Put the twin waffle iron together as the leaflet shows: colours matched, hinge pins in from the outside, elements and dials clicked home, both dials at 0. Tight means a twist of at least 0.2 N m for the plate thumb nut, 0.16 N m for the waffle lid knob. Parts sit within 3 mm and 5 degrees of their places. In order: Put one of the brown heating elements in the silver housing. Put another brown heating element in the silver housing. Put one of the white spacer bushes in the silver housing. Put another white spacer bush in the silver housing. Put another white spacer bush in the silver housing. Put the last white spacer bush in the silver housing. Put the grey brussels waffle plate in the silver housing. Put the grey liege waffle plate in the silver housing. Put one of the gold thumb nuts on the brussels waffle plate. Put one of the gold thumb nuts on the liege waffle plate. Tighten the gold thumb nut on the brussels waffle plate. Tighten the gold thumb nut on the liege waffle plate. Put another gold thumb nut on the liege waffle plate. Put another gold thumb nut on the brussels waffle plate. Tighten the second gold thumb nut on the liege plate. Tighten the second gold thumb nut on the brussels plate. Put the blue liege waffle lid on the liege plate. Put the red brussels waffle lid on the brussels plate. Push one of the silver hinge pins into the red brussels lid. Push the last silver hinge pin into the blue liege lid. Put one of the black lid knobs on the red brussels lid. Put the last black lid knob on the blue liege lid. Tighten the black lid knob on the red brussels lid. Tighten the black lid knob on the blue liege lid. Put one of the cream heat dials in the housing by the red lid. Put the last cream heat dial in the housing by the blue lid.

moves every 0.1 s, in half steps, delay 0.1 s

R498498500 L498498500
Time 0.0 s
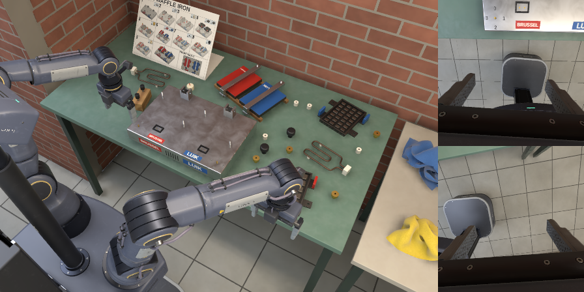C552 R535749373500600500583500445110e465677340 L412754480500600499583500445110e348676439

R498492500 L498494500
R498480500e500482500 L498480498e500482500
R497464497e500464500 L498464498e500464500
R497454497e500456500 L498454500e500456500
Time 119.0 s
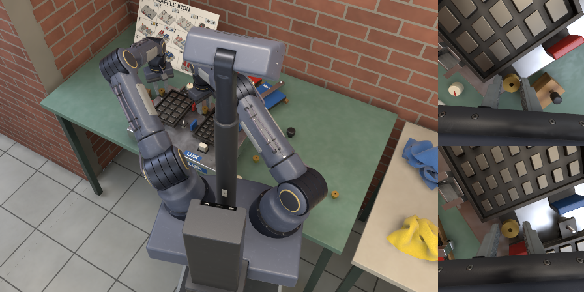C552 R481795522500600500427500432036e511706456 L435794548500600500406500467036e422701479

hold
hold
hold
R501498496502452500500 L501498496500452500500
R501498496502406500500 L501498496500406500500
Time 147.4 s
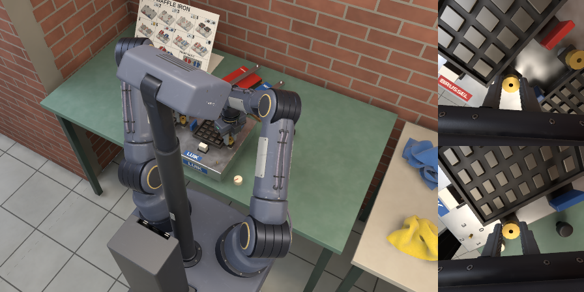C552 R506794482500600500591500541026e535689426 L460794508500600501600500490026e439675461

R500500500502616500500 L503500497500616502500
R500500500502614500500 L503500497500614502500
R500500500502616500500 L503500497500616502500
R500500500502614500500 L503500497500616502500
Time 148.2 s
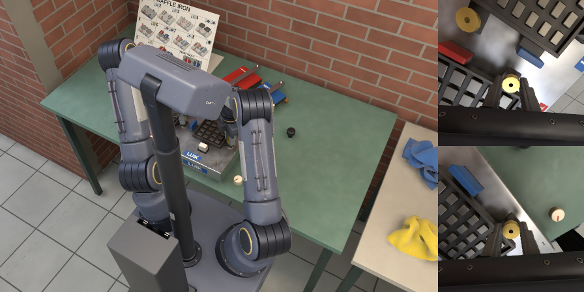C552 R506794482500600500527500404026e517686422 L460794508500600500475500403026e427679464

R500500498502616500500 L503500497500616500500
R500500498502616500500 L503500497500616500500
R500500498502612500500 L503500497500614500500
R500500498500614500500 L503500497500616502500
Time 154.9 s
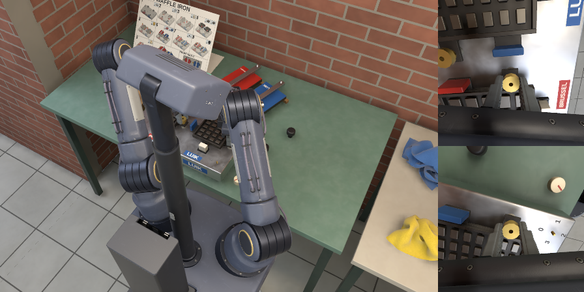C552 R506795482500600500464500407024e510687421 L460794508500600500422500437024e423681465

R500500498500616500500 L505500495500616500500
R500500498502614500500 L505500495500616502500
R500500498502606500512 L505500495500606502512
R500500498500568500500 L503500495500568500500
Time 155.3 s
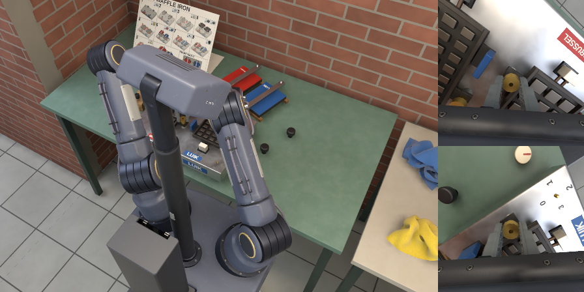C552 R506795482500600500406500465024e501689420 L460794508500600500401500516024e419684467

L503500495500524500500
hold
R500500498500500498500
hold
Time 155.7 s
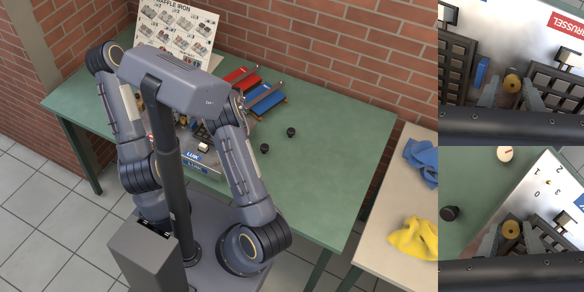C552 R506795482500600500403500475036e499689419 L460795508500600500404500527036e418684467

hold
hold
R503498497500452500500 L500498498500452500500
R503498497500404500500 L500498498500406500500
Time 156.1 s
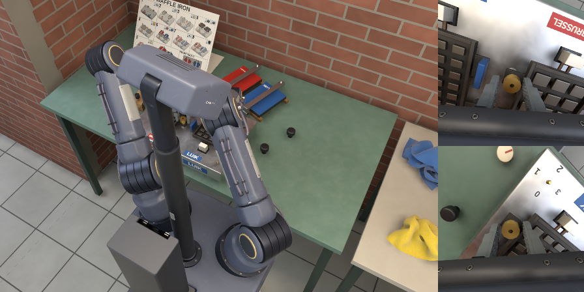C552 R506795482501600500408501461036e501689420 L460795508500600500401500513036e419684467

R503498497500388502500 L503498497500390500500
R500498498500384502500 L502498498502384498500
R500498498500386500500 L500496498502384500500
R500498498500386500500 L500496498500386500500
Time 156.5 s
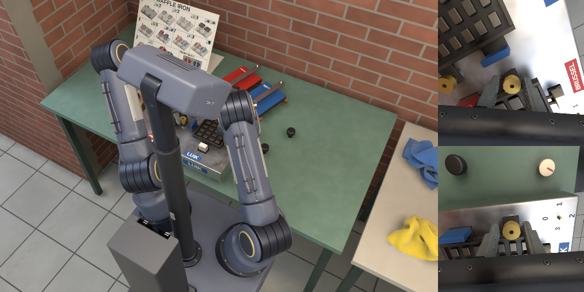C552 R507795482500600500468500405036e510687421 L460795508500600500424500435036e424681465

R500498498500386500500 L500498498500386498500
R500498498500386500500 L500498498500384498500
R501498496500386500500 L501498496500384500500
R501498496500386500500 L501498496500386500500
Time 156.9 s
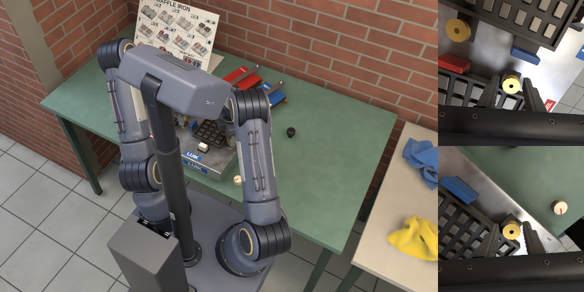C552 R506795482500600500550500413036e520686423 L460794508500600500499500400036e429678464

R500498498500386500500 L500498498500386500500
R500500498500386500500 L500498498500386500500
R500500498500388500500 L500498498500386498500
R501498496500388500500 L501498496500386498500
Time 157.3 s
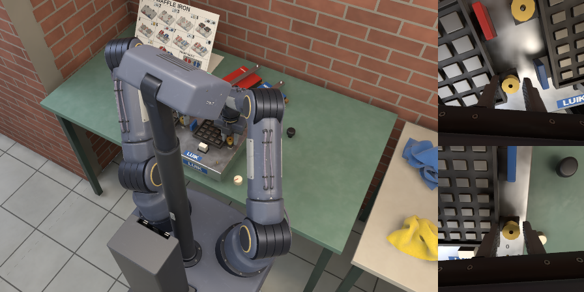C552 R506795482500600500598500480036e529688425 L460794508500600500575500434036e435677462

R501498496500386500500 L501498496500388500500
R501498496500386500500 L500498498500388500500
R500500498500386500500 L500498498500386500500
R500500498500384500500 L498498498500384500500
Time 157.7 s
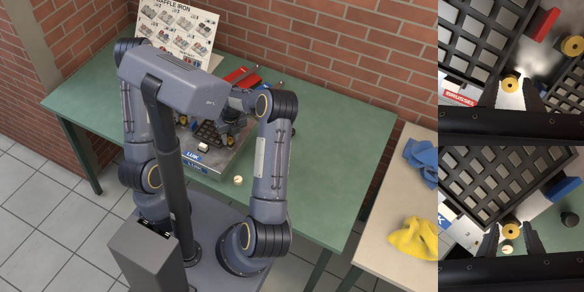C552 R506795482500600500579500562036e537690426 L460794508500600500599500513036e442675461

R501498496500388500500 L500498498500388500500
R501498496500386500500 L501498496502384498500
R501498496500388500500 L501498496502388498500e530498494
R500498498502384500500 L498498498500384500500
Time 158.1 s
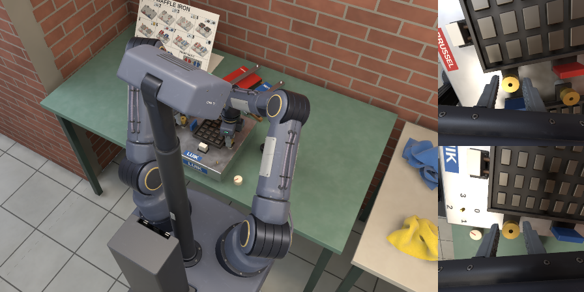C552 R506795482500600500506500600036e545694428 L460794508500600500555500583036e449675459

R500498498502386500500 L500498498500386500500
R501500496500394500464 L500498498500396500464
R501500496500436500500 L501498496500436500500
R500498498500476500500
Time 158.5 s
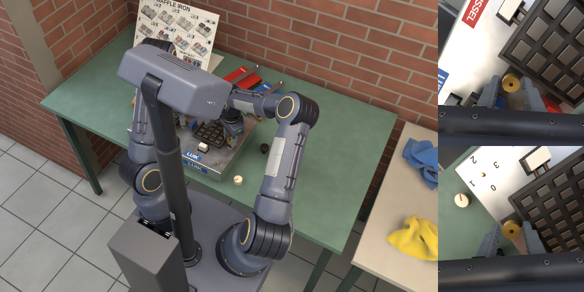C552 R507795482500600500440500580032e550698429 L460794508500600500488500599036e457675458

hold
L498498498502500500500
hold
hold
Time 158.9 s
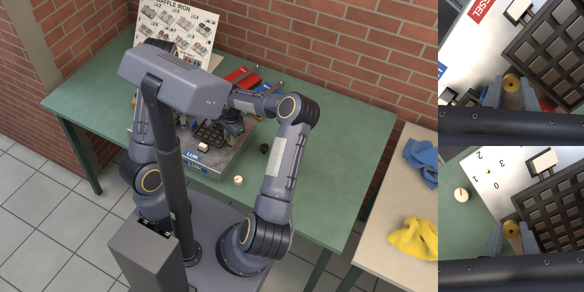C552 R506795482499600500439500579026e550698429 L460794508500600500486500599026e457675458

hold
R501498496500548500500e494496499 L500498498500548500500
R501498496500596500500 L500498498500596500500
R500498498500616500500 L500498498500616500500
R500498498500616500500 L500498498500614500500
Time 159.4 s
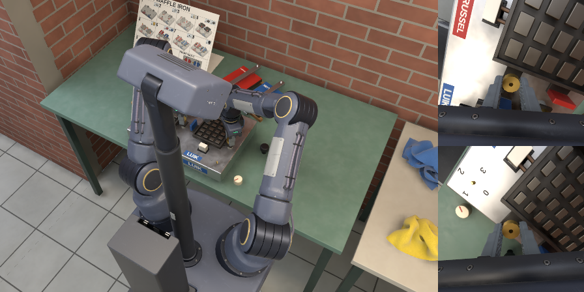C552 R507795482500600500489500599026e547695428 L460794508500600500541500591026e451675459

R500498498500618500500 L500498498500616500500
R500498498500614500500 L500498498500616502500
R500498498500612500500 L502498498500614502500
R500498498500616500500 L502498498500616502500
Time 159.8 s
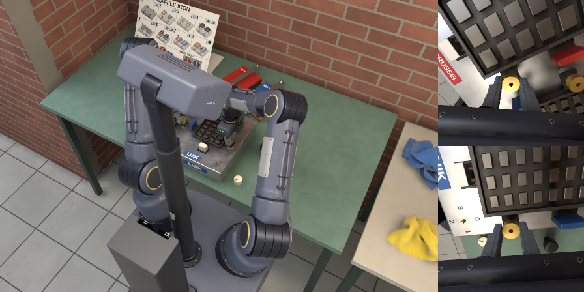C552 R506795482500600500569500573026e539691426 L460794508500600500596500528026e442675461

R500498498500616500500 L502498498500614502500
R500498498500616502500 L502498498500616502500
R500498498500614502500 L504498499500616502500
R500498498500614502500 L504498499500614502500
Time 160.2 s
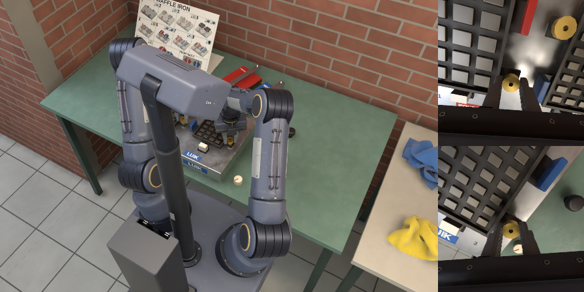C552 R506795482500600500600500495026e531688425 L460794508500600500584500445026e436677462

R502498498500616502500 L504498499500614500500
R502498498500616502500 L504498499502618500500
R502498498500614500500 L504498499502614500500
R502498498500616500500 L504498499500616500500
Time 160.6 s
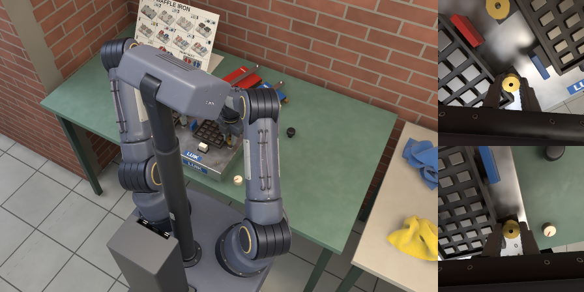C552 R506795482500600500561500421026e522686423 L460794508500600500513500401026e430678464

R502498498500614500500 L505498497500614500500
R502498498500614500500 L505500497500614500500
R502498498500614500500 L505500497500616500500
R503498497500616500500 L505500497500616500500
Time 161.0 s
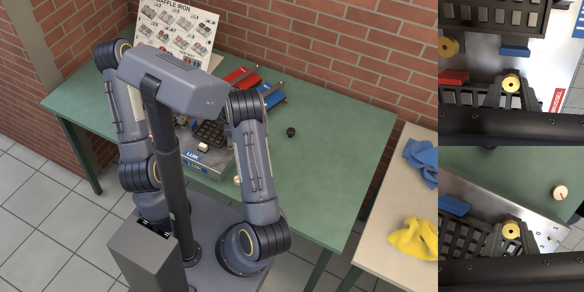C552 R506795482499600500480500402026e512686421 L460794508500600500433500426026e424681465

R503498497500614500500 L505500497500614500500
R503498497500616500500e460510496 L505500495500618500500
R503498497498616500500 L505500495500618500500
R503498497498610500510 L505500495500608500510
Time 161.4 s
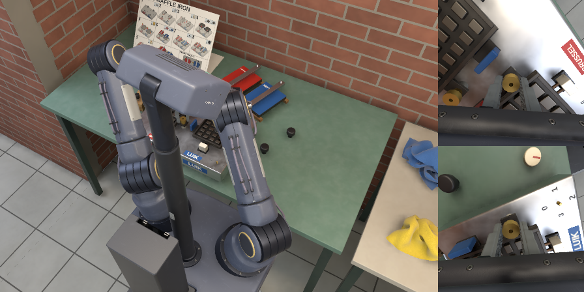C552 R506795482500600500413500451026e503688420 L460795508500600500400500501026e419683466

R503498497500570500500 L503500495500568500500
L503500497500524500500
hold
hold
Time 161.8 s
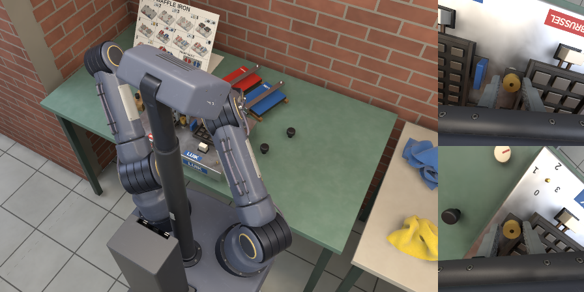C552 R507795482500600501402500480036e500689419 L460795508500600500405500532036e417685467

L501498496
R498500498500500500500
hold
hold
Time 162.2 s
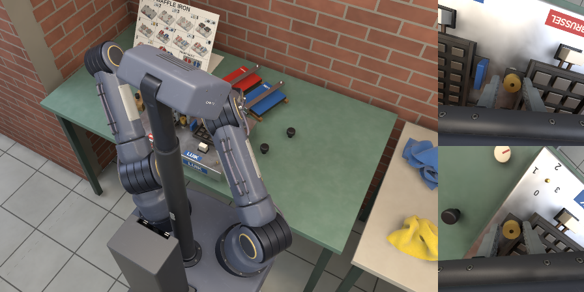C552 R506795482500600500402500479036e500689419 L460795508500600500405500531036e417685467

R501498496
hold
R500498498500492500500 L501498496502494500500
R500498498500454500500 L501498496502456500500
R503498497500414500500 L500498498500414500500
R503498497500396500500 L500498498500394500500
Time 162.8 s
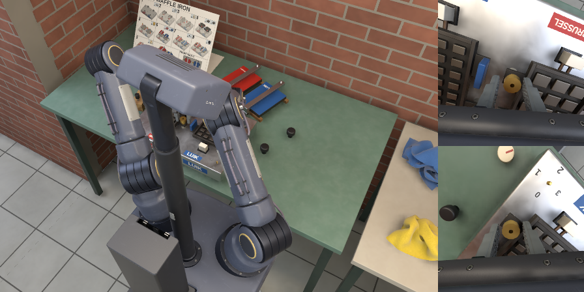C552 R506795482500600500410500457036e503688420 L460795508500600500400500509036e419683466

R500500498500392500500 L500498498500390500500
R500498498500388500500 L500498498500388500500
R500498498500388500500 L500498498500388500500
R500498498502390500500 L500498498500390498500
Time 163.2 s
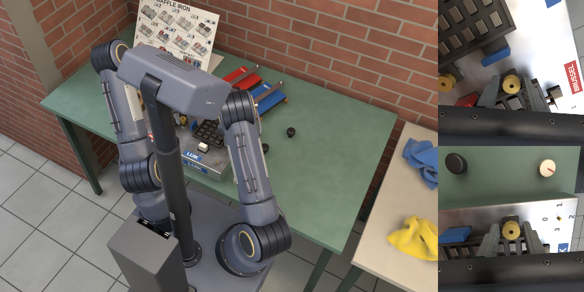C552 R507795482500600500469500405036e512687422 L460795508500600500425500433036e425681465

R500498498502392500500 L500498498500392498500
R501498496500392500500 L501498496500392500500
R501498496500390500500 L500498498500390500500
R500498498500390500500 L500498498500390500500
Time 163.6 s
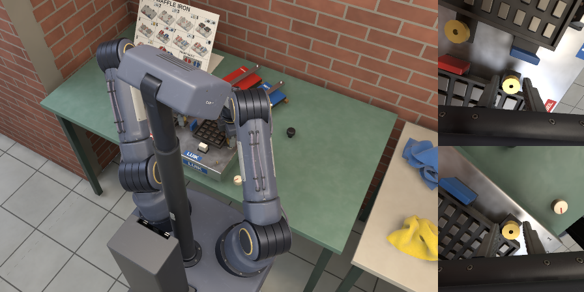C552 R506795482500600500548500412036e521686423 L460795508500600500497500400036e430679464

R500500498500390500500 L500496498500390500500
R500500498500392500500 L500498498500390500500
R500498498500392500500 L501498496500390500500
R500498498500392500500 L501498496500392500500
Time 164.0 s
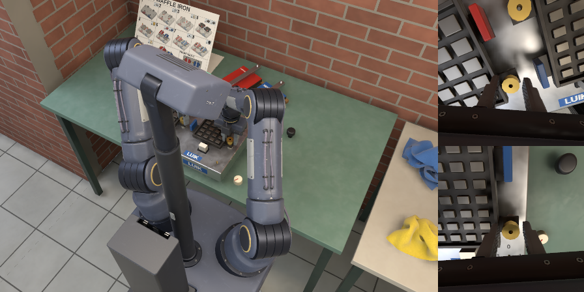C552 R506795482500600500597500476036e530688425 L460795508500600500572500430036e436677463

R501498496500390500500 L500498498500392500500
R501500496500390500500 L500498498502392500500
R501500496500392500500 L500498498502392498500
R500498498502390500500 L499498496500390498500
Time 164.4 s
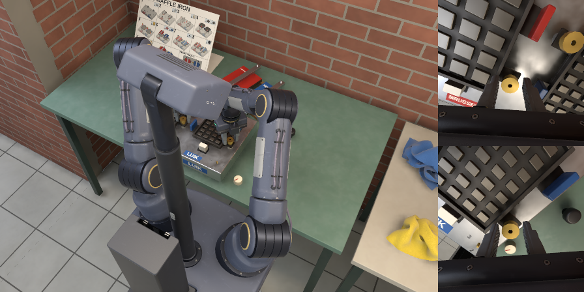C552 R507795482500600499584500555036e538691427 L460795508499600500600501505036e442675461

R500498498502392500500 L499498496500392500500
R501500496500392500500 L500498498500390500500
R501500496500390500500 L500498498502390500500
R500498498500392500500 L500498498502392500500e530500494
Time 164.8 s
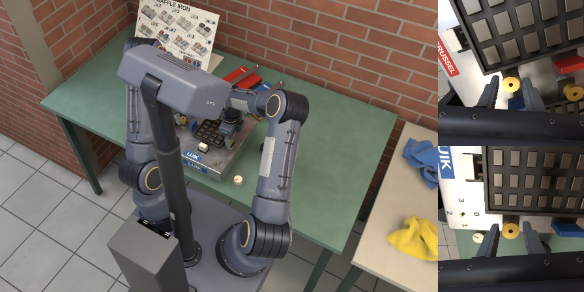C552 R507795482500600500518500598036e545694428 L460795508500600500565500576036e450675459

R501498496500398500464 L501498496500398498464
R498498498502434500500 L498498498500436498500
L500498498500478500500
hold
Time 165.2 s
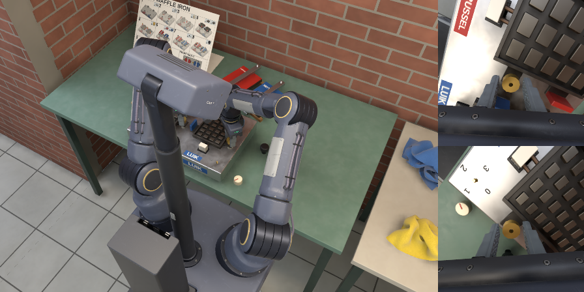C552 R506795482500600500460500591036e549697429 L460795508500600500512500599029e453675459

hold
hold
R502498498500500500500
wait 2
R500500498500548500500 L500498498500546500500
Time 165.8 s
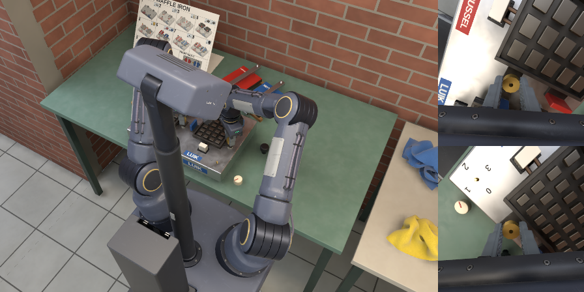C552 R506795482500600500460500591025e549697429 L460795508500600500512500599025e453675459

R500500498500594500500 L500498498500594500500
R500500498500612500500e474484497 L500498498500612500500
R500500498498614500500 L502498498500612500500
R500500498498614500500 L502498498500614502500
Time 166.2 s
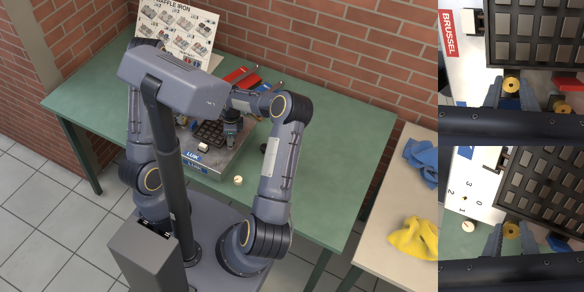C552 R506795482500600500523500597025e543693428 L460795508500600500569500572025e446675460

R502500498500614500500 L502500498500616502500
R502500498500614500500 L502500498500614502500
R502500498500616500500 L502500498500614500500
R502500498500614500500 L502500498500614500500
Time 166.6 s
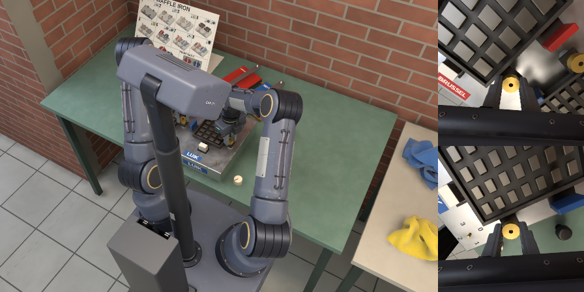C552 R506795482500600500589500546025e535690426 L460795508500600500600500495025e438676462

R502500498500612500500 L502500498500612502500
R502500498500612500500 L503500497500612502500
R502500498500610500500 L503500497500612500500
R502500498500612500500 L503500497500614500500
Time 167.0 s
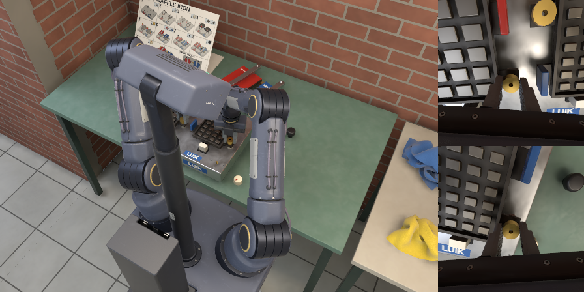C552 R506795482499600500594500465025e527687424 L460795508500600500563500422025e432678463

R502500498500616498500 L503500497500616500500
R502500498500614498500 L503500497500612500500
R502500498500614500500 L503500497500614502500
R502500498500612500500 L503500497500612502500
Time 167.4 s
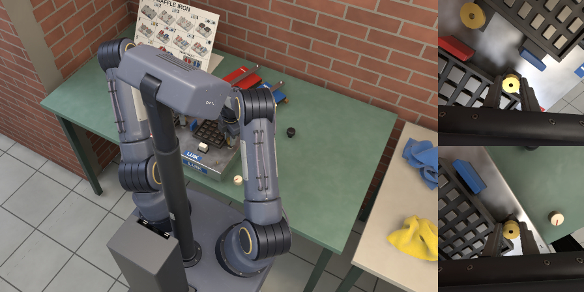C552 R506795482500600500535500406025e518686423 L460795508500600500484500401025e427680465

R502500498500612500500 L505500497500612500500
R502500498500594500500 L503500497500594500500
R502500498498578500500 L503500497500580500500
R502500498498566500500 L503500497500566502500
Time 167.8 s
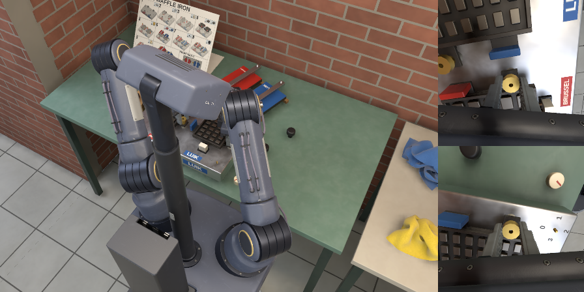C552 R506795482499600500463500407025e510687421 L460795508500600501421500438025e422682466

R500500498500556498500 L503500497500554500500
R500500498502534498500 L502500498500534500500
L502498500500514500500
R500498498500504500500
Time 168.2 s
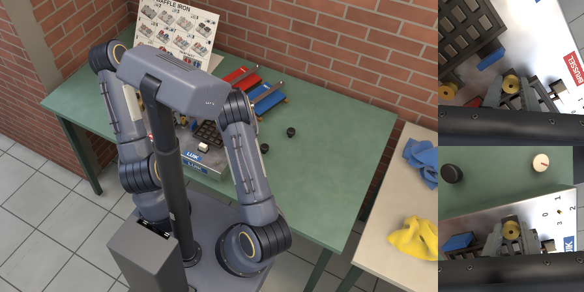C552 R506795482500600500436500423026e507687421 L460795508499600500406499466026e421682466

hold
hold
R500500498500512500500 L502498498500512500500
R500500498500522500500 L502500498500522500500
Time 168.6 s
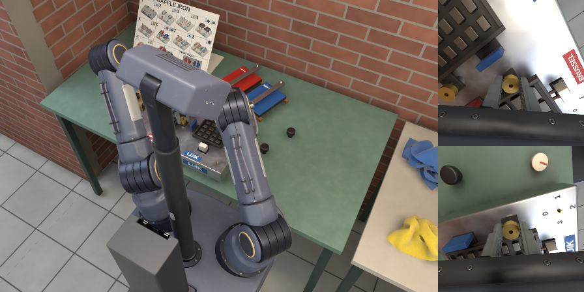C552 R506795482500600500435500424026e506688421 L460795508499600500406499467026e421683466

R502500498500524500500 L502500498500524500500
R502498498500520500500 L504498499500520500500
R502498498502516500500 L504498499500514498500
R500498498502512500500 L504498499502512498500
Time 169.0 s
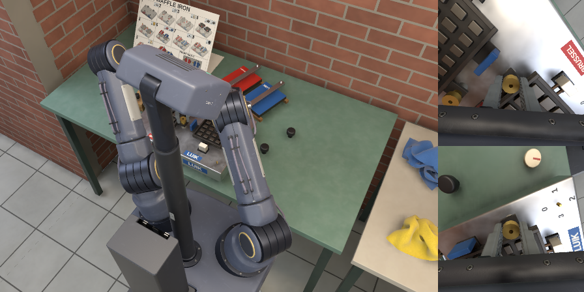C552 R506795482500600499424500435025e505688420 L460795508499600500401499483025e420683467

R502498498500508500500
hold
hold
R502498498500510500500 L504498499500510500500
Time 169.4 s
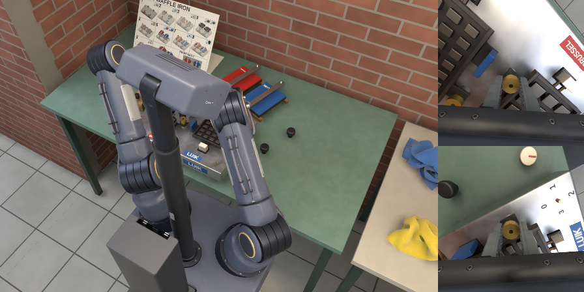C552 R506795482500600500421500439025e504688420 L460795508499600500401499487025e420683466

R502498498500520500500 L504498499500522500500
R500498498502522500500 L504498499500522498500
R500498498502520500500 L504498499500518498500
R502498498500518500500 L504498499500516500500
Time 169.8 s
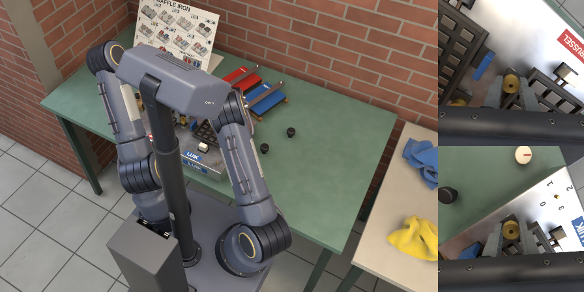C552 R506795482500600500414500449024e503688420 L460795508500600500400500500024e419684467

R502498498500516500500 L504498499500514500500
L504498499500510500500
hold
hold
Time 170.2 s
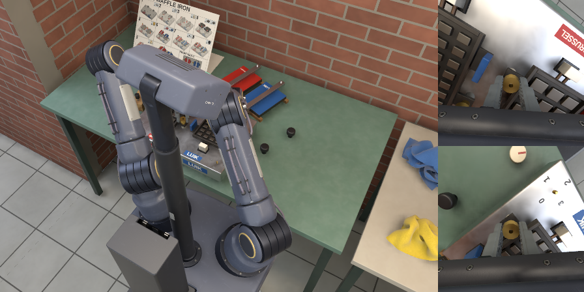C552 R506795482500600500411500454024e502689420 L460795508499600500400499506024e419684467

R502498498500506500512 L505498497500504500512
hold
hold
hold
hold
